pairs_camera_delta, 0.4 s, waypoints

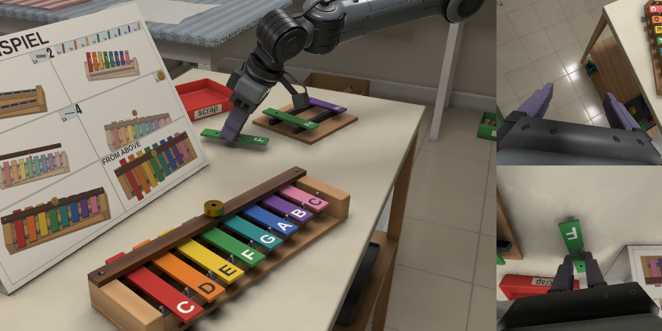R -31 -68 1078, -42 73 53, -31 43 -85, 25. L 356 71 545, -40 87 27, -49 -45 74, 94. Base. Camera 474, 2 -88 -47

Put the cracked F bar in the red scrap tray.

R: position x=-19 y=-41 z=+12 rotation rx=+0.0 ry=+0.0 rz=-0.1 grip=-24 | L: position x=+0 y=+0 z=+0 rotation rx=+0.4 ry=+0.0 rz=+0.0 | base forward=+0 left=+0 turn_left=+0.0
